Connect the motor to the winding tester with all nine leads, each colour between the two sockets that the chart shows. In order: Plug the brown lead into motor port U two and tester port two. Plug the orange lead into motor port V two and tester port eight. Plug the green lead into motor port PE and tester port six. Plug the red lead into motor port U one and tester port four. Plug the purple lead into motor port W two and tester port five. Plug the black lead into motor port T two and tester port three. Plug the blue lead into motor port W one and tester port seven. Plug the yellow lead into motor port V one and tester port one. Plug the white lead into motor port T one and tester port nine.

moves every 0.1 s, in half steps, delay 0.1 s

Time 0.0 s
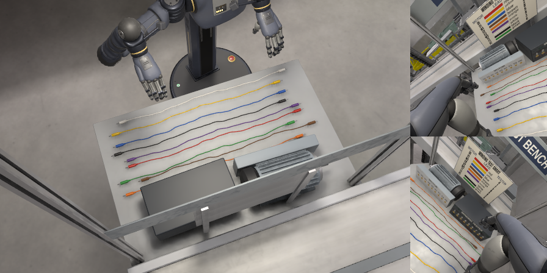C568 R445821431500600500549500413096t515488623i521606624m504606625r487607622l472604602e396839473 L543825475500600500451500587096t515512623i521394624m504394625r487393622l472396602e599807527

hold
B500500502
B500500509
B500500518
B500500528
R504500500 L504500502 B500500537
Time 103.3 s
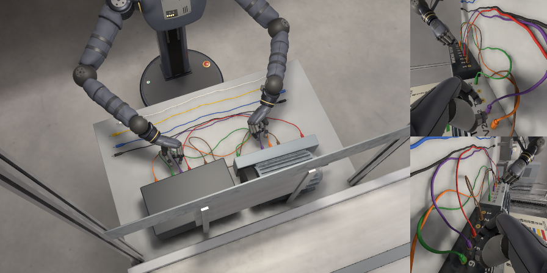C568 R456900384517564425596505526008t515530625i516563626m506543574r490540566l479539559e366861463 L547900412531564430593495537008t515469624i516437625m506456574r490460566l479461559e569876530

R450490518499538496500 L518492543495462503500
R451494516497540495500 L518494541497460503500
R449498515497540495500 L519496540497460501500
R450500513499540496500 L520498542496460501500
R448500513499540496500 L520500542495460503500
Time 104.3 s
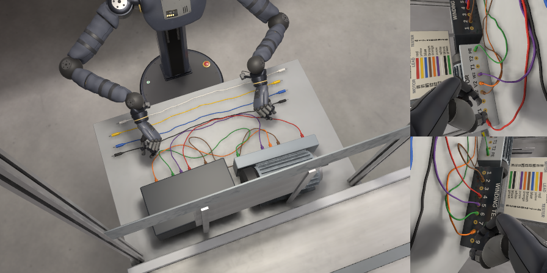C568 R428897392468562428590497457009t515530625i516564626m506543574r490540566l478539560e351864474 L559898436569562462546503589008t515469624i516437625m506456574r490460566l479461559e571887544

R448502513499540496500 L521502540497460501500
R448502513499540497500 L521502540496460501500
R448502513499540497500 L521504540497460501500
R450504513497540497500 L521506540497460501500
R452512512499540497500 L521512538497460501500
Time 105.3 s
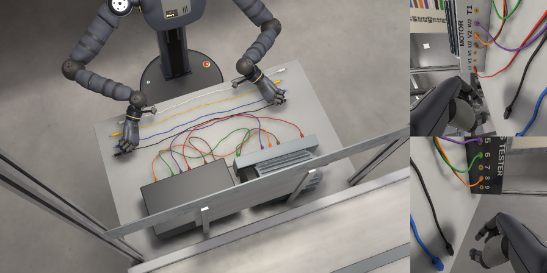C568 R400904400432564464539490408009t515530625i516564626m506543574r490540566l478539560e352871476 L570904458576564512476510596008t515469624i516437625m506456574r490460566l479461559e563896544

R484524505 L508524515
hold
hold
hold
hold
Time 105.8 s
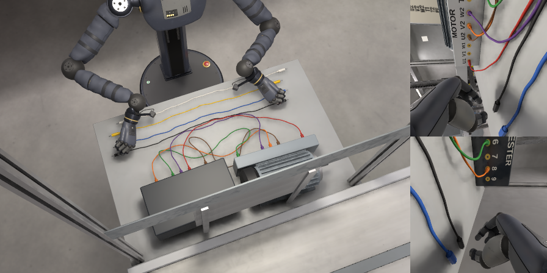C568 R396909401431564467535490407009t515530625i516564626m506543574r490540566l478539560e350872477 L572909461575564515472511595008t515469624i516437625m506456574r490460566l479461559e563898547

R500516500500502500500 L499518497500498500500
R502534501500504500500 L499534497
R503540499 L499540497500498500500
R501534498 L501532498
R500526500 L500526500
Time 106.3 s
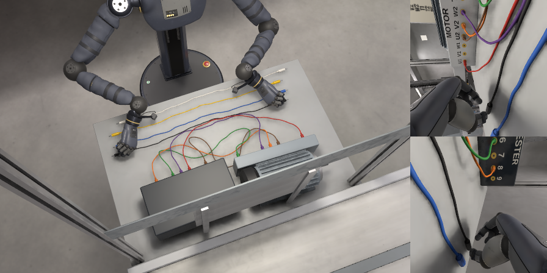C568 R397915400430564468534490406009t515530625i516564626m506543574r490540566l478539560e352874477 L572915461575564517470510595008t515469624i516437625m506456574r490460566l479461559e561900547

R499520502 L499520502
R499510502 L499512502
Rt502500500
Lt503502501
Lt504503501
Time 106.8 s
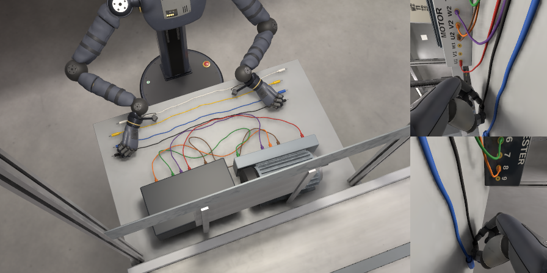C568 R397919401430564468533490406008t512531624i516564626m506543574r490540566l478539560e353876478 L571919461575564516470511595007t512468624i516437625m506456574r490460566l479461559e560901548

Rt503503501i500494500 Lt504499501i500503500
Rt503504501 Lt503497501
Rt503504500i500493499 Li500504501
Rt503506500i501493500 Lt503496500i500504500
Rt503504499i500496499 Lt503495500i500505500
Rt504509498i502492497m500500498r500500498l500500498 Lt503496500i500502499
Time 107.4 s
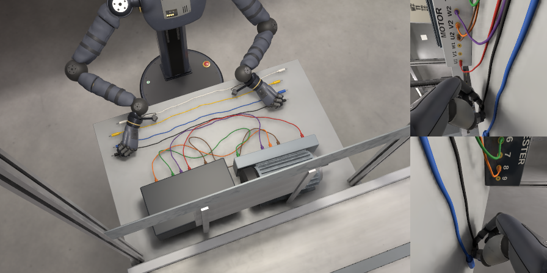C568 R397919401430564468533490406003t512533625i516558626m506543574r490540566l478539560e353876478 L571919461575564516470511595003t512466624i516440626m506456574r490460566l479461559e560901548

Rt504511496i502490495m500500497r500500497l501500497 Lt504495498i501506498m500500499
Rt504511497m500500497 Lt505491497i502510497m500500497r500500497l500500498
Rt504513497i502487496m500500497r500500497l501501497 L503504499
R500496500m500500497r500500497 L503496499t504491498m500500497r500500497l501500497
R500486500 L500486500m500500497r500500497
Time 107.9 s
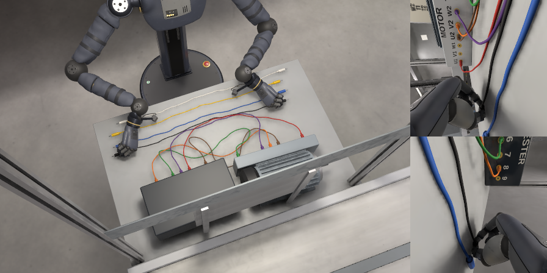C568 R397919401430564468534489406001t512535624i516557626m506544571r490540563l479540556e353876478 L571919461575564516470511595001t512465624i516442626m506456572r490460564l479461558e560901548

R499470497t503511497i502488496m500500497r500500497l500500498 L500472500t503492498i501507497m500500497r500500497l501499498
R498462499t501508498i501491497m500500497l500500498 L500462500t501495498i500504498m500500497r500500497l500500498
R500472500i501492498r500501499 L502472501t501495499i500504499m500500497r500499498l500499498
Ll499499499
Rm500500501l500500501 L500500500m500500499r499498500
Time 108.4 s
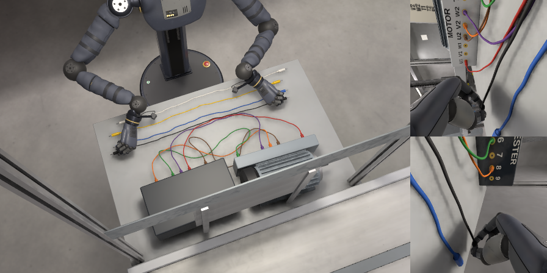C568 R396912400430564468534490406001t513534625i516557626m506544567r490540559l479540553e352874477 L571912461575564516470511595002t514465624i516442625m506456568r491460560l479460554e561899547

hold
hold
R499500502 Lt500495498m500500501l501500501
R503496499 L501496496500502500500
R513480485501494503500 L502482482502508501500
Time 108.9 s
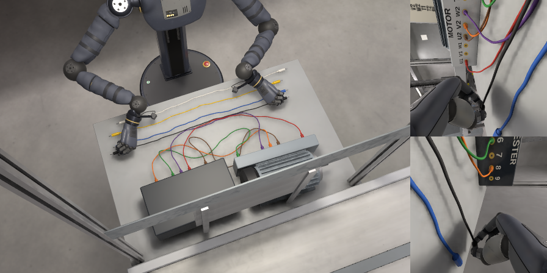C568 R397912400430564468534490406001t513534625i516557627m506544567r490541559l478540554e352874477 L571912461575564516470511595002t514465625i516442626m506456567r490458560l478459554e561899547

R523462474501484503500 L502466467503516499500
R534454467503474503500e502474486 L499460458505526497500
R538456466503466505500 L497460455505532497500
R544462466503464505500 L496464453504536499500t500494499i501506498
R548470467503464505500t501510498i502490497 L493470450504536499500i501507498l500500499
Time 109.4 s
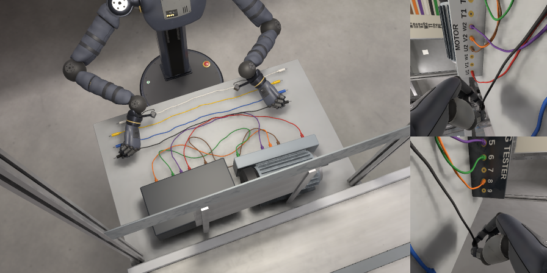C568 R403904393435563458549493413001t513534625i516557627m506544567r490541559l478540554e353869474 L571904452578562505487507599002t513465624i516442626m506456568r490458560l479459555e564895543

R553476466503462505500t501511497i502489496m500500499 L490474446505536497500t500492498i501508497m500500499r500500499e517472485
R556480469503462505500t501512497i502488496m500501498r499501499l500500499 L488480446505538497500t501491497i501508497m500500498r500500498l500500498
R558484474503464503500t501513496i501487495r499501498l500501498 L483484447506538500500t502490497i502509497m500500497r500499497l500499498
R563486480503464503500t502514496m500501497 L479486447506536500500t502489497m500500497l500499498
R566488485503464505500i502486495r500501498l500501498 L474486448505536497500i501510497r500499498
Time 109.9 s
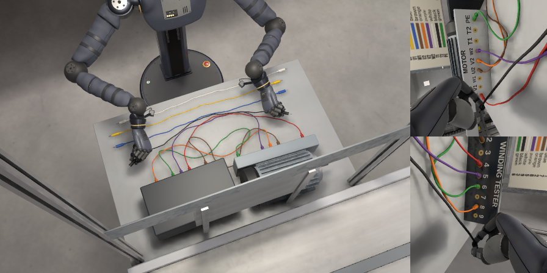C568 R418897384449561440575498434001t512534625i516557626m506544566r490542559l478541553e356867471 L569898437577562483521502598001t512465624i516443625m506456566r490458558l478459553e567888539

R565490487505464506500m500500498r500501498 L470488449505538497500m500499498l500500499
R566492491505462506500 L468490450504538499500t503490497
R566496498503462505500e517482485 L464494453504536499500
R566498504503464503500 L459496458504536499500
R565498508503464503500 L455496463504536499500
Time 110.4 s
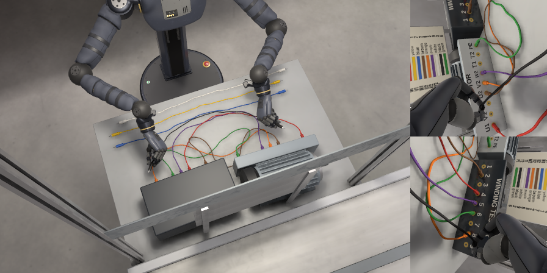C568 R437895381468561428593504463001t512534625i517556626m506545563r490543556l478542551e362864466 L560895422569562461552496586001t511465624i516442626m506455563r490457556l478459551e567883532

R565502512503464503500 L451500468507536498500
R566504517505464506500 L448504471507536498500
R565504519505464506500t503513496i501488496m500500499 L448504473504538499500
R565504519503462505500t503514496i501487496 L447506475504536499500
R564508516503464505500 L446508477507536498500
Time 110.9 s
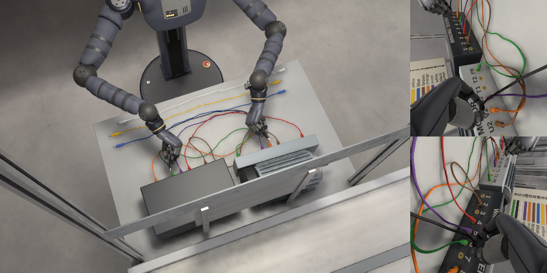C568 R455896384490563423599510495001t512534625i516556626m506545563r490543556l478542551e368861462 L546896413554563444577491563001t511465624i516442626m506455563r490457556l478459551e565878526

R562514515505464506500i502486495 L447512475507536498500t503491497i502508497
R562518511505464504500 L452518472507536498500t503490497i502509497
R558524508503466503500t503513496i502487495 L455522471504534499500i502510497
R551526506501476503500t503514496 L462526475503526499500t503491497i501509497
R539522504501486503500t503513496i502488496 L471524480503514499500t503492498i501508497
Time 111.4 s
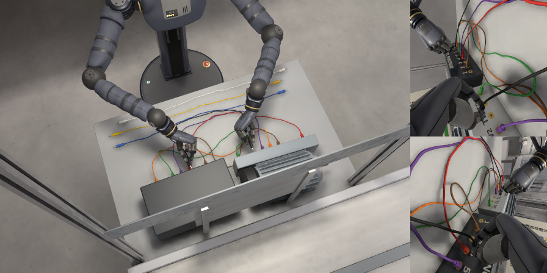C568 R473900388513566426595513528001t512534625i516556626m506545562r490543556l478542551e379860458 L532900405535566433593487535001t512465624i517442626m506455563r490457556l478459551e560875518

R520512502t503510497i502491497m500500501 L485512489502506501500t503495499i500504498m500501501
Rt502509498i501492498m500500503r500499502l501499502 L495502496i500504499m500501503r500501502l501501502
Rm500499504r500499503 Li500504499
Rt502509498l501499502 Lm500500503r500501503l501501502
Rr500500502l500500502 Lt501495499m500500502
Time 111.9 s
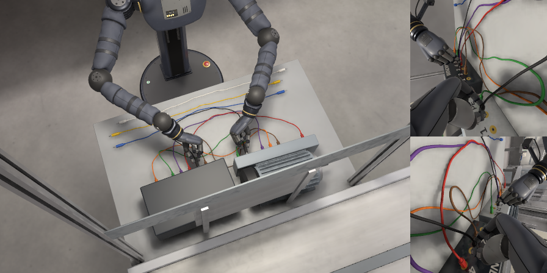C568 R478903388516566427593514534002t512534625i516557627m507544565r490542558l478541553e383862457 L528903402530567432595486529001t513465624i516441626m506456565r490458558l478459553e556875515

hold
R501508496 L501508498500498500500
R503522490498500499500 L502524494500496500500
R506528487496500499500 L503530490500496500500
R504518489 L503518490
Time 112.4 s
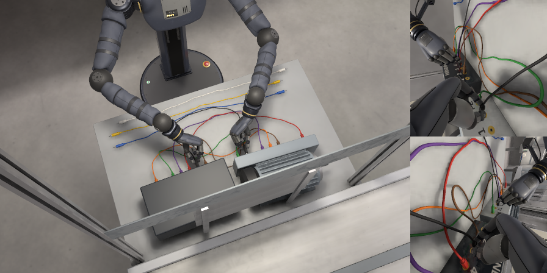C568 R478905387517566427593514534001t512534625i516557627m506544567r490542560l478541554e384863457 L528905402531567432594486530002t513465624i516441626m507456567r490459560l479460554e556876515

R502504492 L502502492
R502498494 L502496494
R504498495 L501498496
Rt501510497i502491497m500500501 L501500496
R501500496t501511497i502490497l501500499
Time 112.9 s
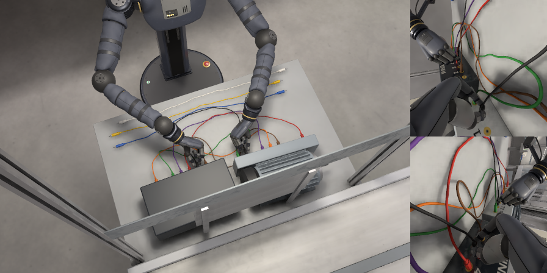C568 R479907385517565426593514534001t513534625i516557627m506544567r490542560l478541554e386864457 L529907400532567432594486531001t513465624i516441626m507456567r490459560l479460554e554876514

Rt501512496i502489496m500500499r500500499
Rt501513496i502488496m500501498r500501498l500500498
Rt501514496i502487495m500500497r500501497
Ri502486495m500501497l500501498
R499500502r500501498
